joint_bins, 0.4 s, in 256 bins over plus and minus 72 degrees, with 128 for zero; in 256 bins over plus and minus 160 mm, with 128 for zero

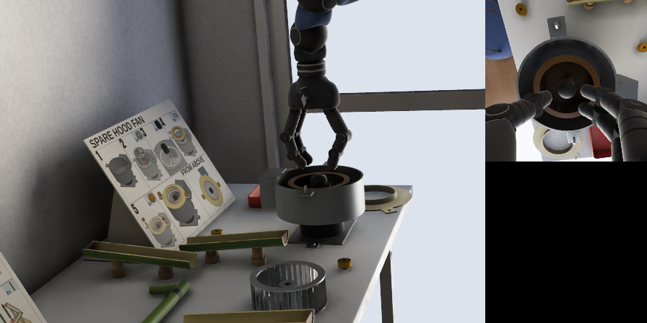R joints 129 41 -124 109 -75 24 154, 726 -279 967, 0 -1 -100, 100 -3 0, 42, tips 0 -33 177, 15 31 178, -15 31 178. Torso joints 539. Base. Camera 38 1237 1412, 48 -84 -26, -87 -48 -9

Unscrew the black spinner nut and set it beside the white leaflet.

124 129 128 129 130 124 132 67 128 129 127 128 127 128 128 126 128 128 128 128 128
